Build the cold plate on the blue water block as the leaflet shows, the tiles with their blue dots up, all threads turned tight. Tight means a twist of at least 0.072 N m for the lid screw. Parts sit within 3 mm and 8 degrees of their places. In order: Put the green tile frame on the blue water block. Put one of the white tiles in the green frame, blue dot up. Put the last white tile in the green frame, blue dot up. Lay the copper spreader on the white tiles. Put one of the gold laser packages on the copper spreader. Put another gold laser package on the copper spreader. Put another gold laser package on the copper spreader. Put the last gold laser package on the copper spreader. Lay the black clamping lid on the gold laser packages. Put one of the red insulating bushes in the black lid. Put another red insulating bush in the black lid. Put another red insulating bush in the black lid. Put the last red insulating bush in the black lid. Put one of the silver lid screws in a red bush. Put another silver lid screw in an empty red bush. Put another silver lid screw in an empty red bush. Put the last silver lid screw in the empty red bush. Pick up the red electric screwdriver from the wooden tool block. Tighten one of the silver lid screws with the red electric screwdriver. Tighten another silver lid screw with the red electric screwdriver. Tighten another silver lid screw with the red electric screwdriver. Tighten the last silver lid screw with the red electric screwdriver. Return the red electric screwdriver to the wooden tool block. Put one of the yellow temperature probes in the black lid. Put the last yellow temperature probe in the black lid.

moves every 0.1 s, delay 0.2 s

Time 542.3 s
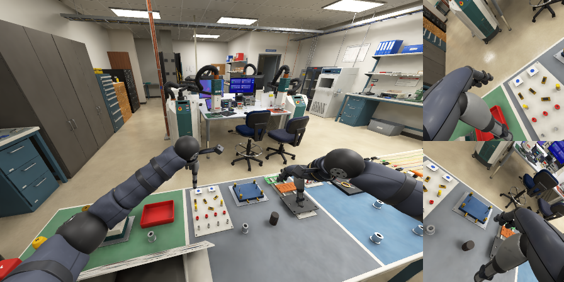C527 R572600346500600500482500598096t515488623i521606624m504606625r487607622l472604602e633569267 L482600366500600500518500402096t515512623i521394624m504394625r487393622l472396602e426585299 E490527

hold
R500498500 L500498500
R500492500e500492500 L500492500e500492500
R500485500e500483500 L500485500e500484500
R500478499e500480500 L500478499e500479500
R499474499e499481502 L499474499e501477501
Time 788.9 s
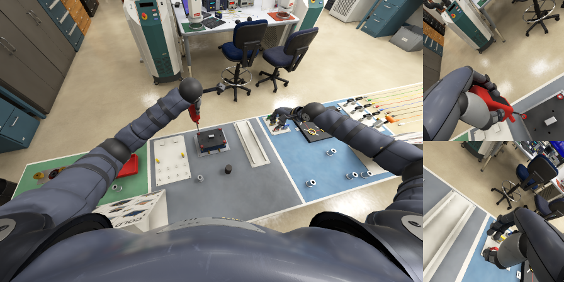C558 R585646364500600500475500597024t515527625i524567626m506566625r490540566l478539560e626578271 L484620367502600502523501403028t515475624i522439624m503426628r488428621l471435609e424599300 E500559

Lt501469489r500503500
hold
hold
hold
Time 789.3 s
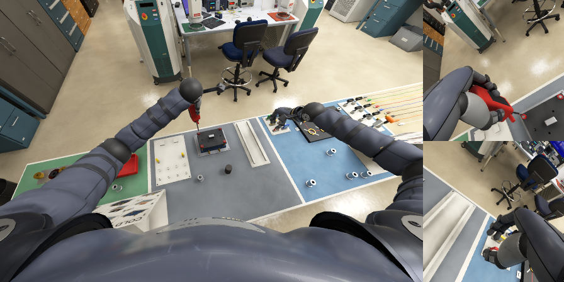C558 R585646365500600500475500597024t515527625i524567626m506566625r490540566l478539560e626578272 L484621367502600502523501403028t515475624i522439624m503426628r487428621l471435609e424599301 E500559

L500499499t500469489r501504499
hold
hold
hold
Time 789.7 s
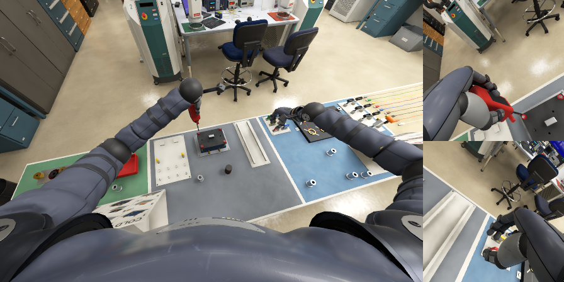C558 R585646365500600500475500597024t515527625i524567626m506566625r490540566l478539560e626578272 L484621367502600502523501403028t515475624i522439624m503426628r487428621l471435609e424600300 E500559

L489499496499500500500
L478499491
L467500487498499499500
L460501483497498499500t499469489l503500500
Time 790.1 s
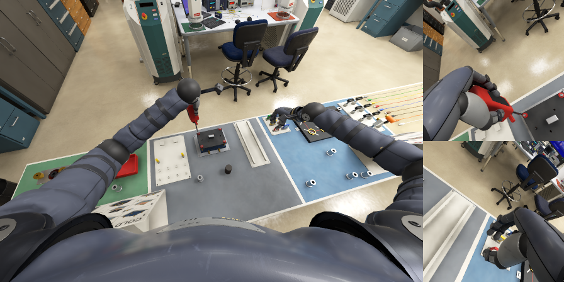C558 R585646365500600500475500597024t515527625i524567626m506566625r490540566l478539560e626578271 L479621365502600501523500403028t515475624i522439624m503426628r488429621l471435609e420600298 E500559

L454501481496495499500
L451501481495493499500e464497479
L450501481494491499500e465495479
L450500480493490499500e468495477
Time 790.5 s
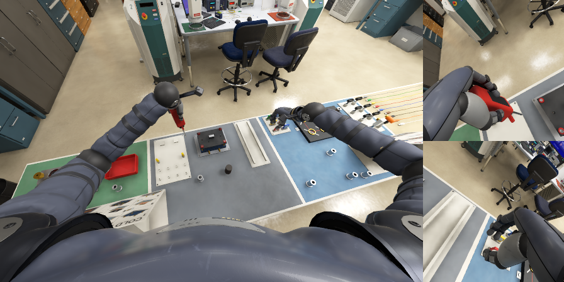C558 R585646365500600500475500597024t515527625i524567626m506566625r490540566l478539560e626578272 L461622358504600496530495405028t514475624i522440624m503426628r488428621l471434609e406601290 E500559

L451500478492490498500e470494476
L452500476493490498500e470492474
L452499474493489498500e470491472
L453498473493489498500e471489470
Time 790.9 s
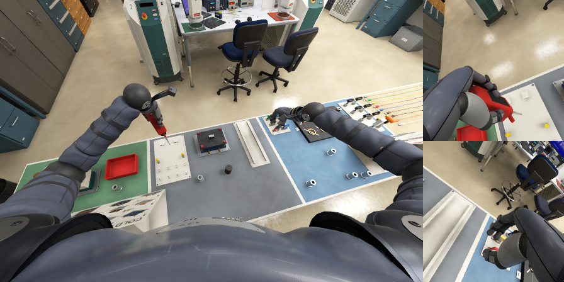C558 R585646365500600500475500597024t515527625i524567626m506566625r490540566l478539560e626578272 L439622348509599486543484411028t514475624i522440624m503426628r488428621l471434609e392598278 E500559

L454498472493489497500e472486468
L455497470493488497500e472483466
L456497468494488497500
L457496467495488498500
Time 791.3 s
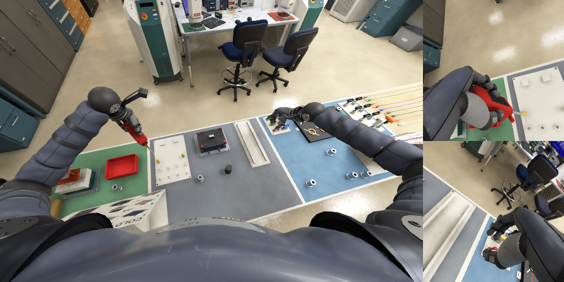C558 R585646365500600500475500597024t515527625i524567626m506566625r490540566l478539560e626578272 L419622336517596479557473422028t514475624i522440624m503426628r488428621l471434609e379592264 E500559

L458496466496488498500
L459495465497488499500e474453457
L466495470497489499500e480454464
L473495476498491500500t499469489i498510497e493483470
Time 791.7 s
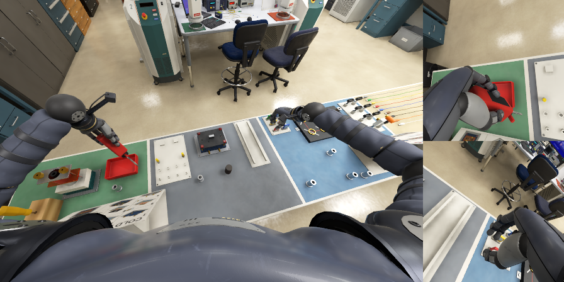C558 R585646365500600500475500597024t515527625i524567626m506566625r490540566l478539560e627578272 L400621321524594477569467436028t514475624i522440624m503426628r488428621l471434609e367577245 E500559

L475496478499492500500e504513470
L470496474499491501500
L463496467499489502500
L459495463500488503500
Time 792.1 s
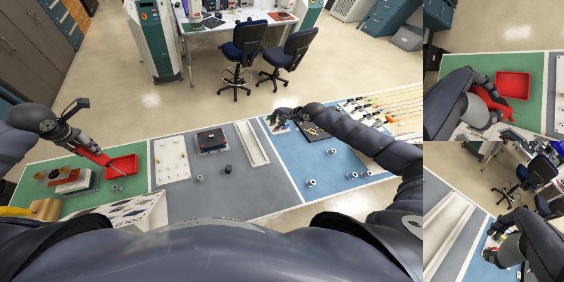C558 R585646365500600500475500597024t515527625i524567626m506566625r490540566l478539560e626578271 L388619310528594480577466446028t512475624i521440624m503426628r488428621l471434609e367578231 E500559

L458495461500487503500e517517462
L459494462500487505500e515509464
L460494463501488506500e516508468
L460494464501488506500e517509471
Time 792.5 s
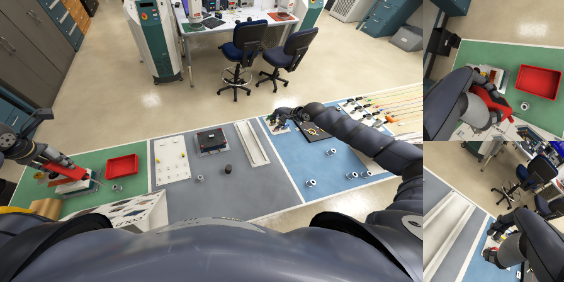C558 R585646365500600500475500597024t515527625i524567626m506566625r490540566l478539560e627578272 L370617295527595486587470461028t512476624i521440624m503426628r488428621l471434609e375586214 E500559

L460493463500488507500e516507475
L460493463500489508500e515505478
L460493464501489508500e514504479
L460493464501489508500e512502482
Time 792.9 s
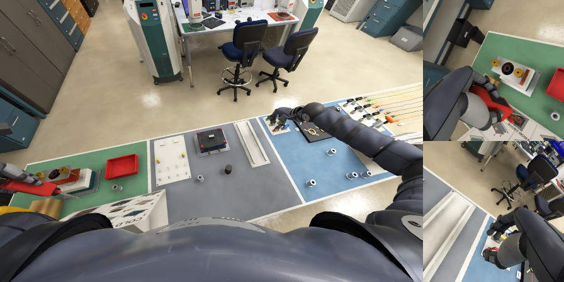C558 R585646365500600500475500597024t515527625i524567626m506566625r490540566l478539560e626578272 L352614279519598492595480476028t512476624i521440624m503426628r488428621l471434609e381589202 E500559

L461494464500489508500e511501484
L463496465499490508500e510500486
L465499466499491507500e510501487
L469504469500493507500e511502488
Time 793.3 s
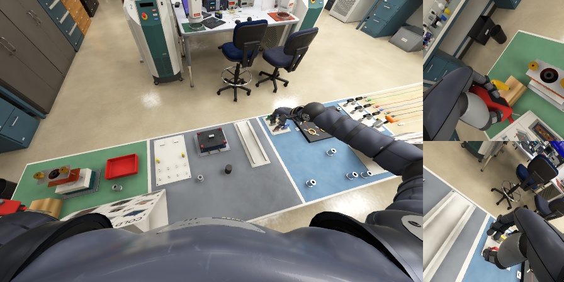C558 R585646365500600500475500597024t515527625i524567626m506566625r490540566l478539560e626578272 L334611264509600496599491492028t512476624i521440624m503426628r488428621l471434609e386589195 E500559

L474508472500494506500e512508492
L480512476499496505500e514516498
L486514482499499504500e514516499
L491514488500500503500e511509497
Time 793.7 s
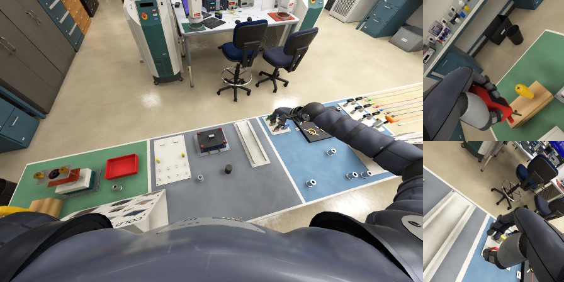C558 R585646365500600500475500597024t515527625i524567626m506566625r490540566l478539560e627578272 L322615252501600496600499501028t512476624i521440624m503426628r488428621l471434609e392593192 E500559

L495512491500500502500
L498507494
hold
hold
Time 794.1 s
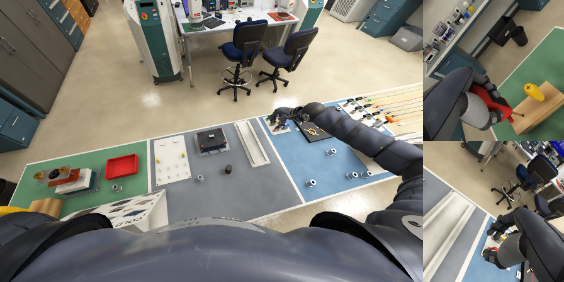C558 R585646365500600500475500597024t515527625i524567626m506566625r490540566l478539560e627578272 L319620248498600496600502500028t512476624i521440624m503426628r488428621l471434609e395596191 E500559

hold
Lt501468489i499509496m502518494r500504499l502501500
hold
L501497499
L501496499
hold
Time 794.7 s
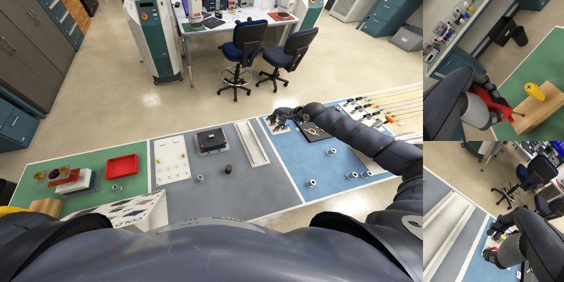C558 R585646365500600500475500597024t515527625i524567626m506566625r490540566l478539560e627578272 L319620248498600496600502500028t512476624i521440624m504426628r487428621l470434609e395595191 E500559

hold
hold
L501501500
L501503501499500501500
L501504501
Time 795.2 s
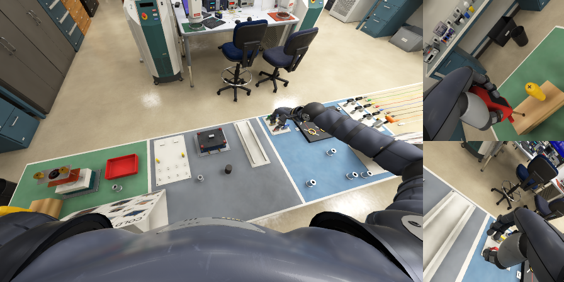C558 R585646365500600500475500597024t515527625i524567626m506566625r490540566l478539560e627578272 L319620248498600496600502500028t512476624i521440624m504426628r487428621l470434609e396596190 E500559

L501505501
L501507500
L500508499
L500511499
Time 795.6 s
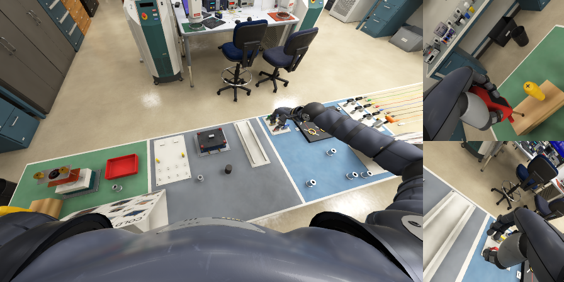C558 R585646365500600500475500597024t515527625i524567626m506566625r490540566l478539560e627578272 L319622248497600495600503500028t512476624i521440624m504426628r487428621l470434609e396597191 E500559

L501515500
L501520501
L500523500t503468489l503502500
L500522500e505504500
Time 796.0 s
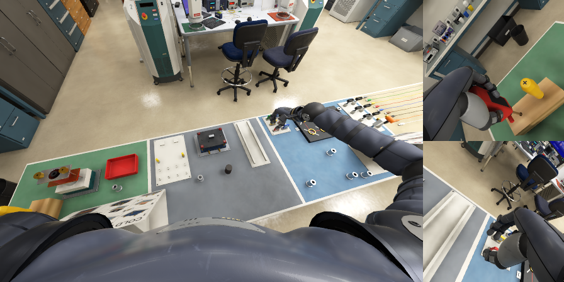C558 R585646365500600500475500597024t515527625i524567626m506566625r490540566l478539560e627578272 L319629248497600495600503500028t512476624i521440624m504426628r487428621l470434609e399599191 E500559

L500518500
L501512500
L501506500
hold
